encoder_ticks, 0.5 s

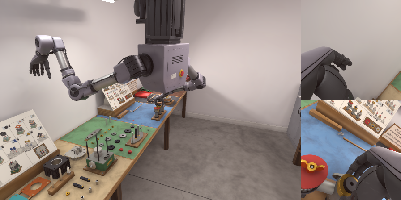R joints -27 49 102 38 -35 13, 365 -498 928, -1 1 -100, 100 3 -1, 41, tips 14 17 124, 23 74 125, 5 73 125, -12 41 58, -27 39 53. L joints 56 27 95 28 -114 3, 592 424 1370, 0 0 -100, -100 0 0, 96, tips 15 12 123, 26 -105 124, 5 -106 125, -16 -106 122, -40 -102 103. Torso joints 789. Base. Camera -589 918 1618, 56 -75 -35, -80 -60 0
1740,2606,3207,2479,1652,2195,41,14,17,124,23,74,125,5,73,125,-12,41,58,-27,39,53,2689,2350,3134,2362,749,2079,96,15,12,123,26,-105,124,5,-106,125,-16,-106,122,-40,-102,103,789,0,0,2048

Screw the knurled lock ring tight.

1866,2365,3194,1962,1272,2849,26,17,33,122,22,65,124,5,66,123,-12,42,56,-27,39,51,2689,2349,3134,2361,749,2078,96,15,12,123,26,-105,124,5,-106,125,-16,-106,122,-40,-102,103,789,0,0,2048
